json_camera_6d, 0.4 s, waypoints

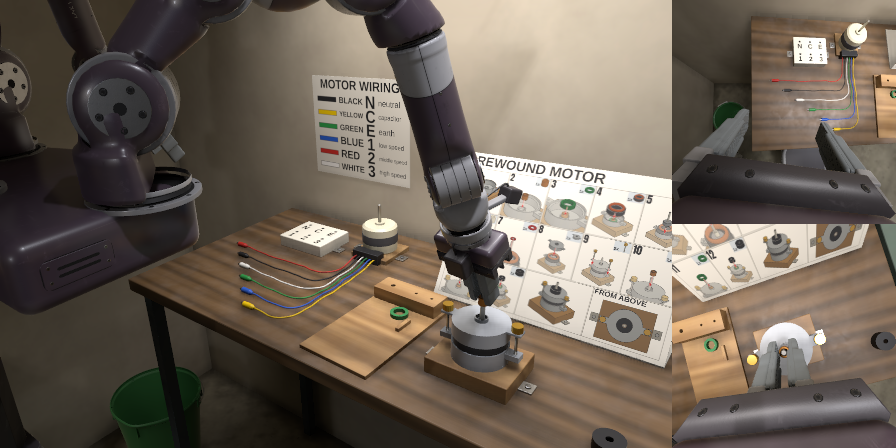R 226 103 850, 33 73 60, 68 25 -69, 15. L -360 -157 1177, 43 67 61, 64 25 -73, 94. Base. Camera 571, -5 -93 -37
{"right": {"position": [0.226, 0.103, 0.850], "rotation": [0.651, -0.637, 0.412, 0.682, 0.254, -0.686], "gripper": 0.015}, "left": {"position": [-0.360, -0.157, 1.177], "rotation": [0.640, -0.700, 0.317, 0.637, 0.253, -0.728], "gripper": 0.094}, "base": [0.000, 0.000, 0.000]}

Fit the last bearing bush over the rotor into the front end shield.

{"right": {"position": [0.226, 0.113, 0.854], "rotation": [0.651, -0.638, 0.412, 0.682, 0.253, -0.686], "gripper": 0.000}, "left": {"position": [-0.360, -0.157, 1.177], "rotation": [0.640, -0.700, 0.317, 0.637, 0.252, -0.729], "gripper": 0.094}, "base": [0.000, 0.000, 0.000]}
